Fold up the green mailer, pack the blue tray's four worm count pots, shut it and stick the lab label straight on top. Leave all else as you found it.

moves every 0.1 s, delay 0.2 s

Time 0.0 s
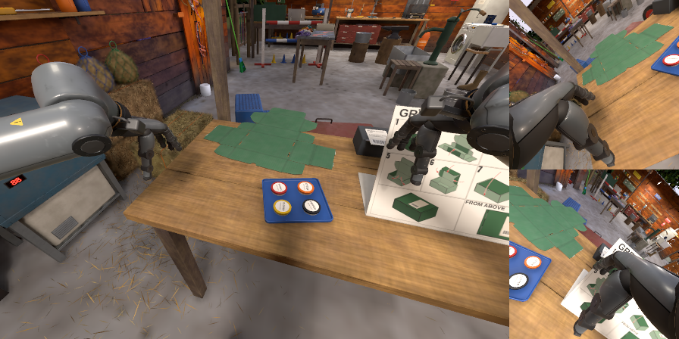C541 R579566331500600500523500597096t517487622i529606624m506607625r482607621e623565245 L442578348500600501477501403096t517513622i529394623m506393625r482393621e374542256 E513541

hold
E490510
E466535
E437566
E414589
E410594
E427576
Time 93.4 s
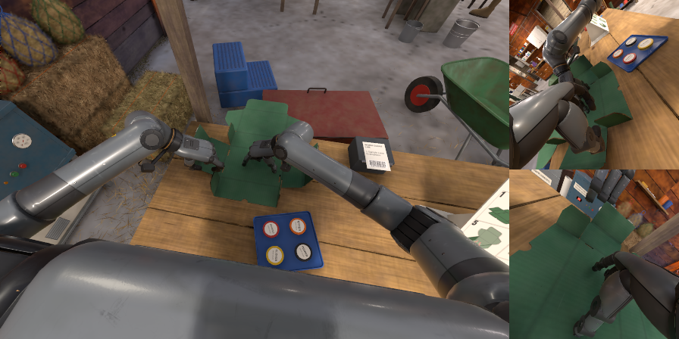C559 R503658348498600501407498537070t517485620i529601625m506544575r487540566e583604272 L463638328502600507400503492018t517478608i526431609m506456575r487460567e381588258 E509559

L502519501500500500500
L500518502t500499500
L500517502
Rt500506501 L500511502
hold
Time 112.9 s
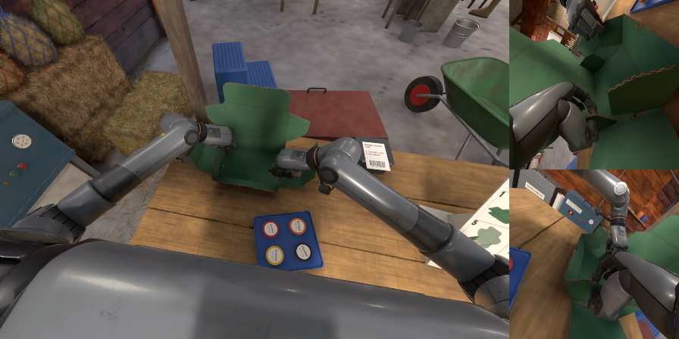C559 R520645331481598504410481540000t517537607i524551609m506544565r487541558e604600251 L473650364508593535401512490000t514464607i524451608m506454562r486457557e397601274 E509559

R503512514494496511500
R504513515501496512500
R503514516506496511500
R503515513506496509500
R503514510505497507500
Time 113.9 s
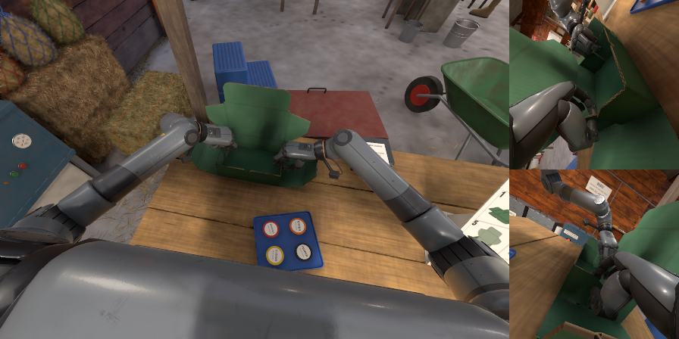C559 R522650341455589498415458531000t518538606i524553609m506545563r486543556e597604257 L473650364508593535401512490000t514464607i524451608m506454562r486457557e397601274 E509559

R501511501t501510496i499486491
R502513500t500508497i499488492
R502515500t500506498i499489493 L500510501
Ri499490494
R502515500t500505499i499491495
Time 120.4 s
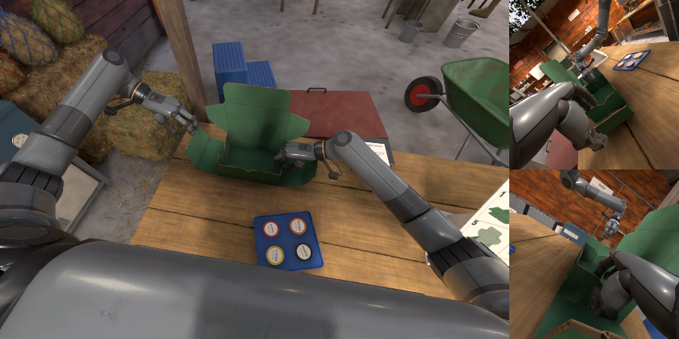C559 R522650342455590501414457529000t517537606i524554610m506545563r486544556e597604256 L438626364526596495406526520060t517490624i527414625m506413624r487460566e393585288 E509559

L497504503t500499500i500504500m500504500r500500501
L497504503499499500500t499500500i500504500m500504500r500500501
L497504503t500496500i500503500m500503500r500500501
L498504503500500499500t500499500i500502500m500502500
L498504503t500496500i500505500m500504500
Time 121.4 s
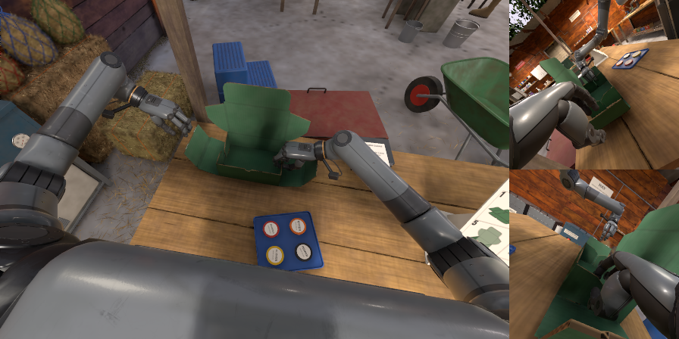C559 R522650342455590501414457529000t517537606i524554610m506545563r486544556e597604256 L434629365527596495406528520037t517480624i526426625m506425625r487460567e394586289 E509559

L500535502499500496500t500501500i500501500m500501500r500499500
L509527500499500496500t501493498i500505499m500505499r500500499
L517517499499500495500t501492498i500505499m500506499r500500499
L522506498499500494500t500492498i500504499m500504499r500500499
L525498497498500494500t499504502i500498501m500498501r500500501e501505496
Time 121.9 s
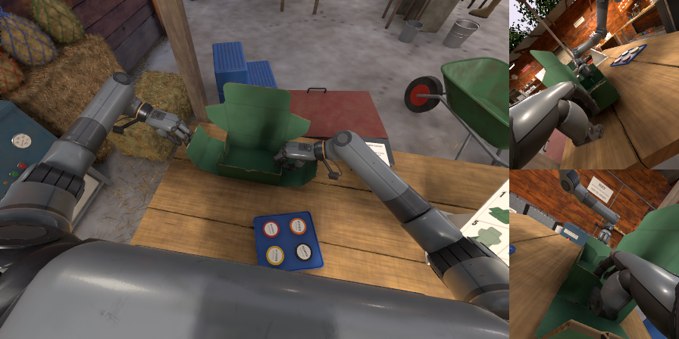C559 R522650342455590501414457529000t517537606i524554610m506545563r486543556e597604256 L436644364535593493409536519021t518470622i525433624m506432623r487459565e400592291 E509559

L526494497498500495500t499512503i501493502m500494502r500500502
L525491498499500495500t499512503m500494502
L525490498499500496500m500495501r500500501
L525491497499500497500m500496501
L526492497
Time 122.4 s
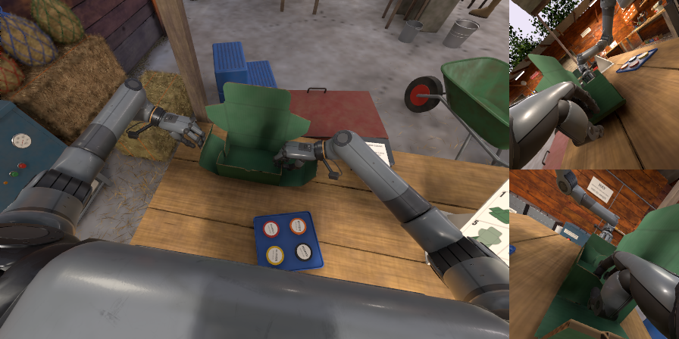C559 R522650342455590501414457529000t517537606i524554610m506545563r486543556e597604256 L450640361545589491413546518029t517476624i526431625m506430624r487460566e401594288 E509559

L527494497i500497500
L528497497500500501500
L528500497500500503500
L526502497500500504500i500497501
L523504498501500505500e500500500
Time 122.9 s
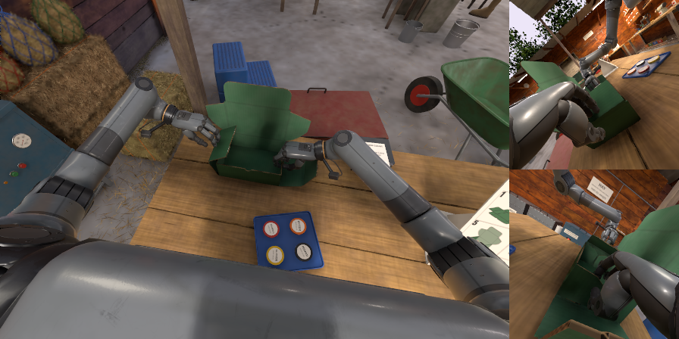C559 R522650342455590501414457529000t517537606i524554610m506545563r486543556e597604256 L464637358544589491413545518030t516477624i526430624m506430624r487460566e402597287 E509559

L519508498501500507500i500498500
L515511499501500509500i500501500
L510512500502500513500
L508513501503500517500i500501500
L506515501503500517500m500499501
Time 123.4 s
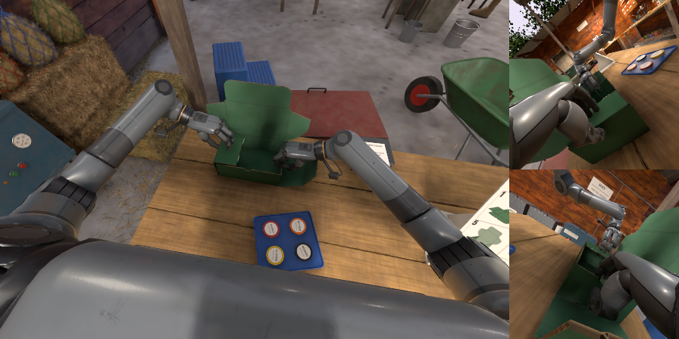C559 R522650342456590501414457529000t517537606i524554610m506545563r486544556e597604256 L472639357531595494407531519034t516479624i526429625m506428624r487460566e402596288 E509559

L504516502503500514500i500504500
L500514502501500505500t501491498i500504499m500504499
L497510503499500495500t501490498r500500499
L495507503497500489500r500500498
L495505503497500487500t501492499i500504499m500502499
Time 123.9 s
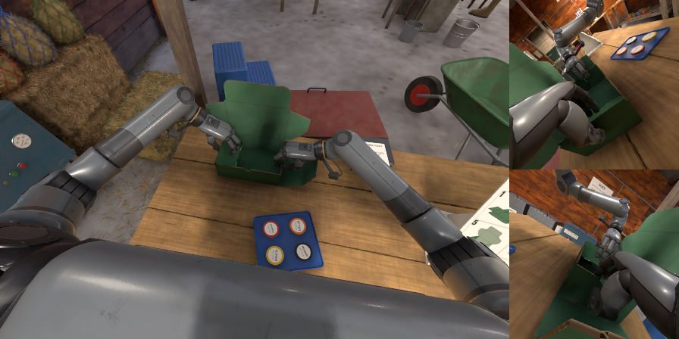C559 R522650342455590501414457529000t517537606i524554610m506545563r486544556e597604256 L473645357517599497404517520029t516476623i526431624m506430624r487460566e402595289 E509559

L496505503497500486500i500505499m500503499r500500498
L496504503497500486500t501493499i500506499m500504499r500500498
L496504503497500489500t501493499i500507499
L497505503498500492500t501492499m500504499r500500498
Lt501492499i499507499m500505499
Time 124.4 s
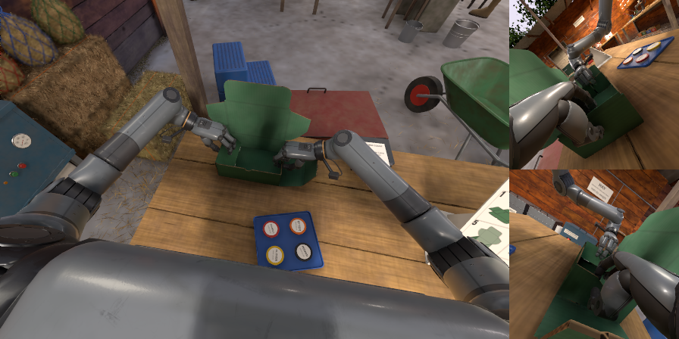C559 R522650342455590501414457529000t517537606i524554610m506545563r486544556e597604256 L471645357538592493410539519025t517473623i525432624m506431624r487460563e404599287 E509559

Lt501491498i499508498m500505498r500499499
L500503502m500505498r500499499
Lt501490498i499507498
Lt501489497i499508498m500505499r500500499
Lt501488497i499508498m500505499
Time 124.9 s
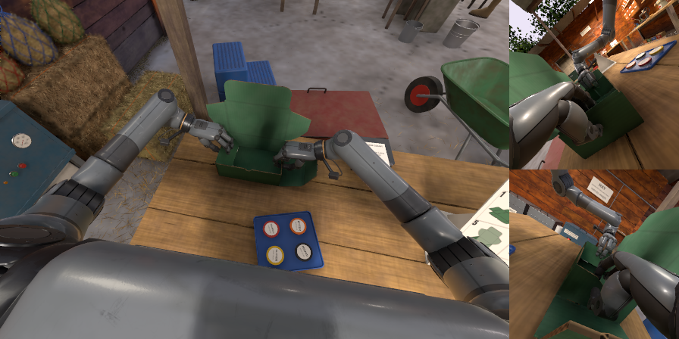C559 R522650342455590501414457529000t517537606i524554610m506545563r486544556e597604256 L471645357543590492412543519018t517469622i525435624m506435623r487459561e404599287 E509559

Lt501487497i499509498m500506499r500500499
Lt501486496m500506498
L501506502t502484495i499510497m500507497
L499512502t502483495r500500499
L499516502499500501500i499511496m500507497
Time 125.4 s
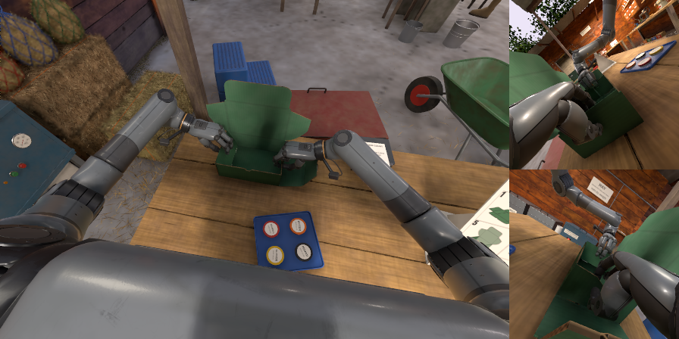C559 R522650342456590501414457529000t517537606i524554610m506545563r486544556e597604256 L471645357543590492412543518015t516468622i525437624m506436623r487459560e405599287 E509559

L500518502500500504500
L501518502500500508500t503483494m500509497r500499499
L502518501501500512500t503483493
L503518501501500514500
L503517501500500514500t503482493i499512497m500509497
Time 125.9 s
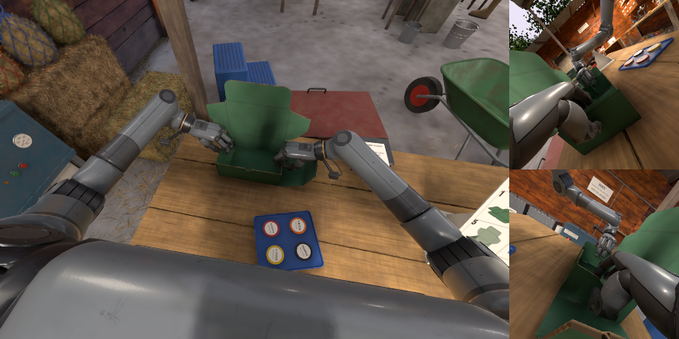C559 R522650343456590501414457529000t517537606i524554610m506545563r486544556e597605258 L470647358536593494409537520011t517463621i525436624m506436623r487458559e404599288 E509559

L503517501500500515500e498494505
L503517501500500515500t503481493i499510497r500501500
L503516501499500513500t503479492i499512496m500509497
L503516501t503478491m500509497r500500501
L502516501t503477490i499512496
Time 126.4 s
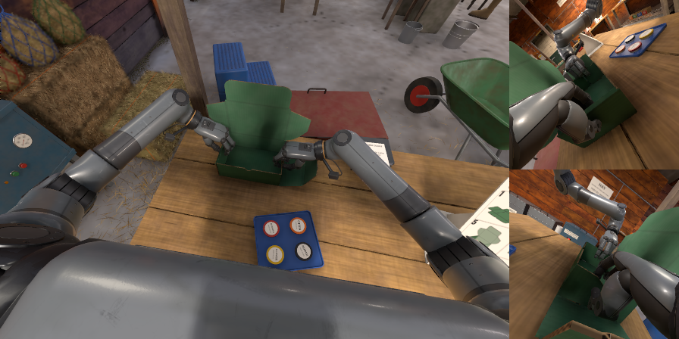C559 R522650343456590501414457529000t517537606i524554610m506545563r486544556e597605258 L470647358511599501403511521004t517461621i525441623m506441621r486458556e402595290 E509559

Lm500508497r500499501
hold
L502512501497500498500t503481493i499509497m500506498
L502505501496500492500t502486495i500506498m500504499
L501501502495500487500t502488496i500505498m500502499
L501501502495500484500t502490497i500504499m500502500
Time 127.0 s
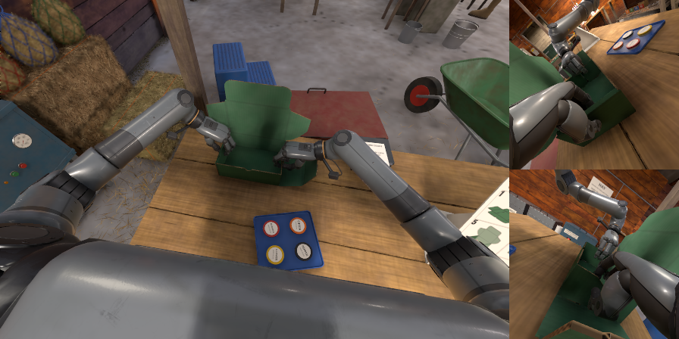C559 R522650342455590501414457529000t517537606i524554610m506545563r486544556e597604257 L470647358515599499403515520004t517462621i525442623m506441622r486457557e401595289 E509559

L501502502496500483500t502491498i500503499m500502500
L501502502496500484500t501492498m500502500
R502514500 L501503502497500487500t501492498i500503499m500502499
Lt501493498
L503503501499500497500m500502498
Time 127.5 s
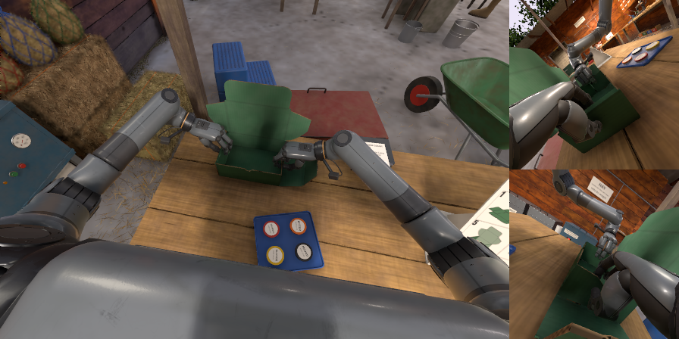C559 R522650342456590501414457529000t517537606i524554610m506545563r486543556e597604256 L470646357539592492410540518007t517464622i525441624m506440624r486457557e404599287 E509559

hold
Li500503499
Lt502487495i499507497m500505497
Lt504477490i499512495m500510495
R503514499 L504505502t504474488i499513494m500512494
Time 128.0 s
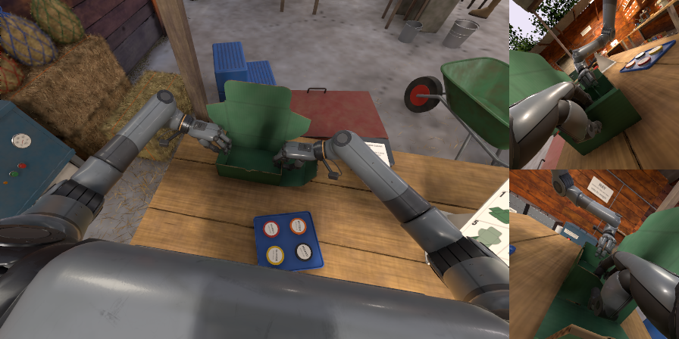C559 R522650342456590501414457529000t517537606i524554610m506545563r486543556e597604256 L470646357543590492412544518007t517464622i525440624m506439623r486457557e405599287 E509559

L504509502i499514495
L504512502500501501500m500512495
L505515501500500504500
L505517501500500508500m500511496
L506517501501500511500m500511495
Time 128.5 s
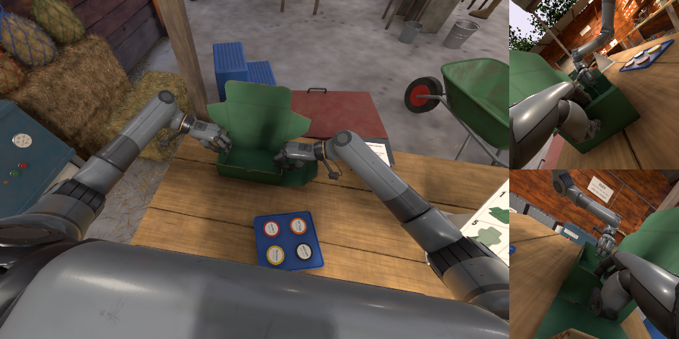C559 R522651342456590501414457529000t517537606i524554610m506545563r486544556e597605257 L470647358540592493410540519003t517460620i525441624m506440623r486457557e405599288 E509559

L507517501501500514500
R502514500 L507517501500500515500
L507517500500501515500
L507518500500501516500
L507518501499501514500
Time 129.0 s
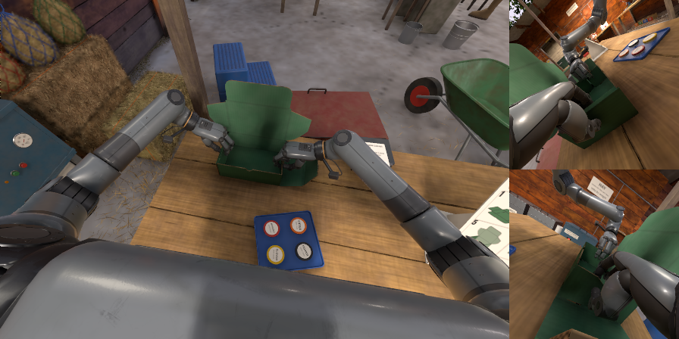C559 R522650343456590501414457529000t516537606i524554610m506545563r486544556e597605258 L470647358519598500404518520003t517461621i525441624m506441622r486458554e402597288 E509559

Le503497507
L503517501
hold
hold
L503508502497500495500t503477491i499510496m500507498
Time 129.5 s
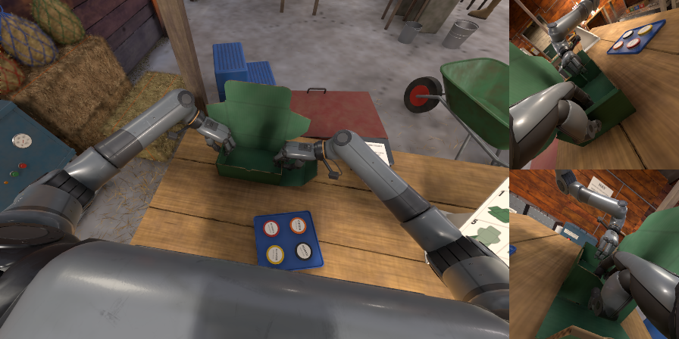C559 R522650342456590501414457529000t516537606i524554610m506545563r486543556e597605258 L470647358510600500403510520003t517462621i524443623m506442621r486457556e401594290 E509559

R501514500 L502501502495500488500t502482494i499507497m500505499
L502500502495500484500t502485495i500506498m500503499r500500499
L501502502496500484500t502487496i500504498m500502499
L502502502496500484500t502489496m500502499
L502502502497500484500t501490497i500503499m500502499
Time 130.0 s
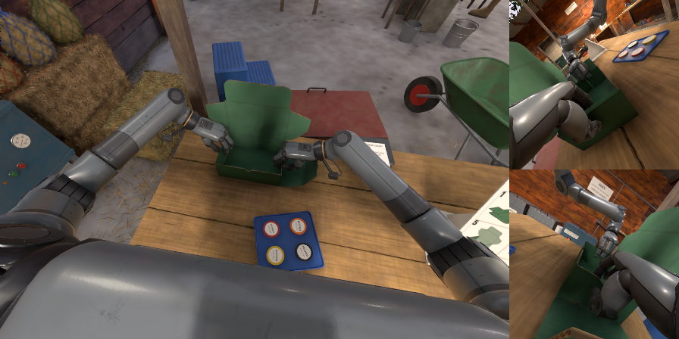C559 R522650342456590501414457529000t517537606i524554610m506545563r486543556e597604256 L470646357529596495406529519005t517463622i525442624m506441622r486457556e402597287 E509559

L503503502498500490500t501491497
Lt501492498m500502499
Lt501493498
hold
Lt501490497i500505498m500504498r500500501
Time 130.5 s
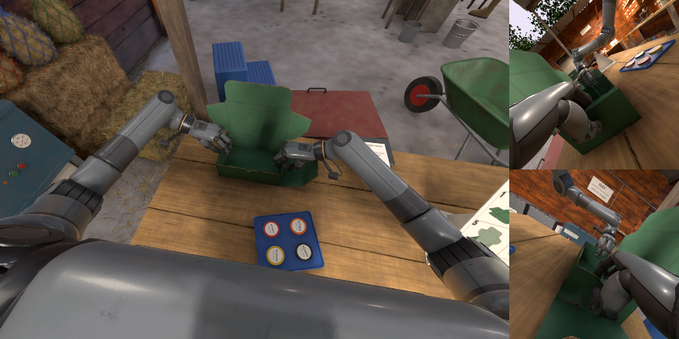C559 R522650342456590501414457529000t517537606i524554610m506545563r486543556e597605256 L470646357542590492411543518006t517464622i525441624m506440623r486457556e404599287 E509559

R503514499 L504502502t503480492i499509496m500508496
L504503502t504474488i499513495m500511494
L504507502t504473488
L505511502i499513495m500512494
L505514502500501502500
L505517501500500505500m500511495
L506518501501500509500
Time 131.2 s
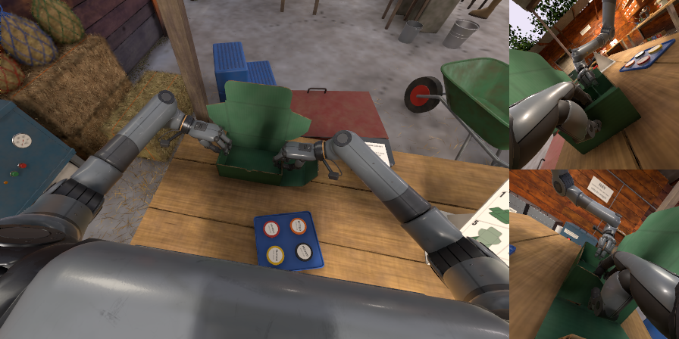C559 R522651342456590501414457529000t517537606i524554610m506545563r486543556e597605257 L470647358542590492412543518004t517461621i525441624m506441623r486457557e405599288 E509559

R502514500 L507518501501500513500
L507518501500500515500
L507518500500500515500
L508518501500501516500
R503514500 L507519501499501515500
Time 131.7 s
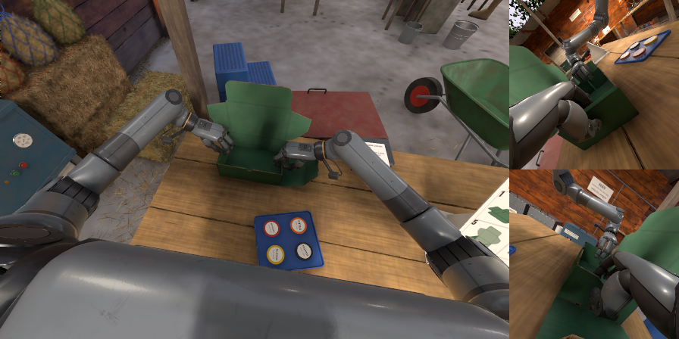C559 R522651343456590501414457529000t516537606i524554610m506545563r486543556e597605258 L471647358523597499405523519003t518461621i525441624m506441623r486458554e402596289 E509559

L506518501499501510500
R502514500 L504518501
hold
hold
L503508502496500494500t502480492i499509497m500506498
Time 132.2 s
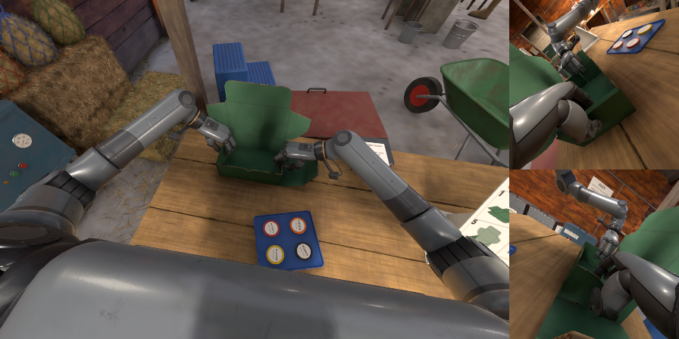C559 R522650343456590501414457529000t516537606i524554610m506545563r486543556e597605258 L471647358509600501403509521003t518462621i524443623m506443621r486457557e402595290 E509559

L502501502495500487500t501484494i499507498m500504499
L502500502495500484500t501487495i500505498m500503499
R502514500 L501501502496499484500t501489496i500504498m500502499
L501502502496500484500t501490497m500502499
L501504502497500485500t501491498i500503499m500502500
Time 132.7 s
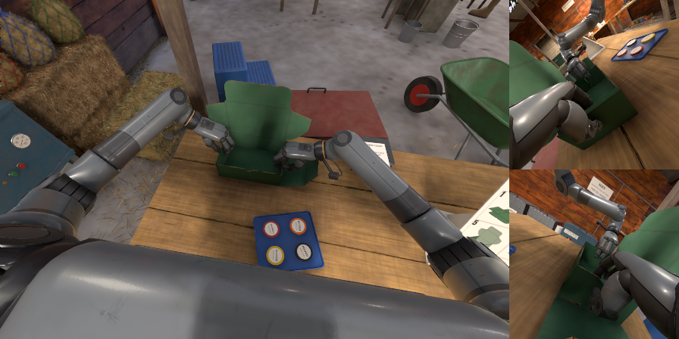C559 R522650342456590501414457529000t517537606i524554610m506545563r486543556e597604256 L471646357529595495406530519005t517463622i524442624m506442622r486457557e403597287 E509559

L502509502t501492498
L503514502499500499500t501492498i500503499m500502499
L504516501500500504500t500494499
L505517501500500505500m500502499
L506518501499501506500i500504499
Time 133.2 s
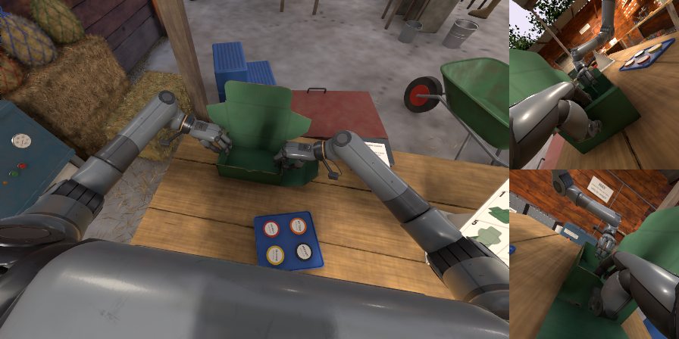C559 R522651342456590501414457529000t516537606i524554610m506545563r486543556e597605257 L470647358540591493411541519005t518462622i525441624m506440623r486457557e404599287 E509559

R502514500 L505518501499501507500e501498504
L505518501498500508500
L505518501497500507500m500502499
L505518501497501505500
Lt500495498
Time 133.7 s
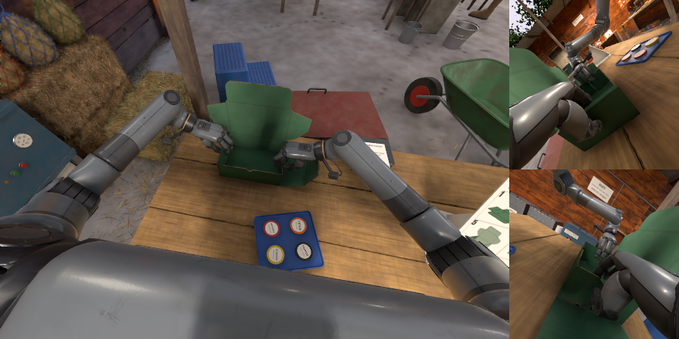C559 R522651343456590501414457529000t516537606i524554610m506545563r486543556e597605258 L471647358532595497407532519006t518462622i525440624m506440623r486458555e403597288 E509559

hold
hold
L503509501495501498500t500494498
L502502501494501494500
L502500502494501491500
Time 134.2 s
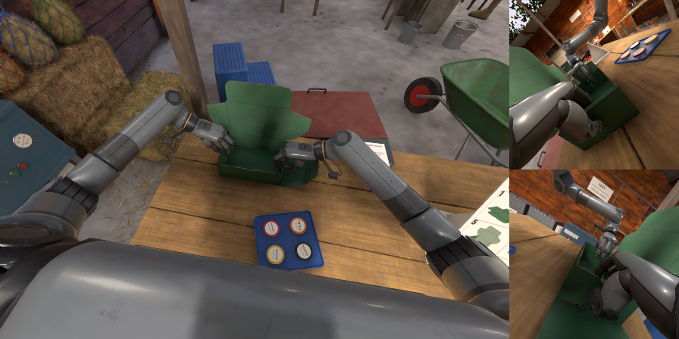C559 R522651342455590500414457529000t516537606i524554610m506545563r486543556e597605257 L471647358532595497407532520006t518463622i525441624m506440623r486458555e403597287 E509559

L502501502496501491500t500493498
L502502502498500495500
R502513500
L502502502499500499500
Lt501492498
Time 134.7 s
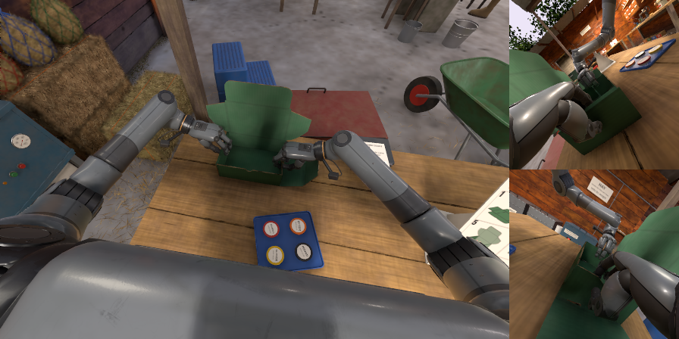C559 R522651342456590501414457529000t516537606i524554610m506545563r486543556e597605256 L470647357542590492412543518007t517464622i525441624m506440623r486457557e404599287 E509559

hold
Lt502488496i500504498m500503499
Lt503479492i499510497m500508497r500501501
L503502501t504472487i499514495m500511495
L503506501r500500499
L503510502499500500500t504472487i499514494m500512495
R504513499 L504513502500501503500i499515494
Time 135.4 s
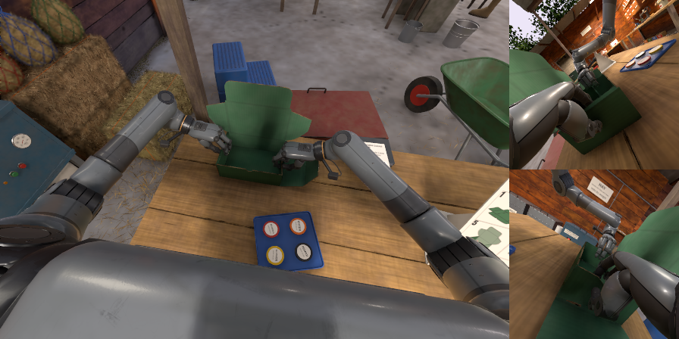C559 R521651342456590501414457529000t516537606i524554610m506545563r486543556e597605256 L470647357543590492412544518005t517463622i525442624m506441623r487458558e404599287 E509559

L504516502500501506500m500512494
R502513500 L504517501500500510500t503473488
L505517501501500513500
R502514500 L506517501500500514500
L506517501500500515500
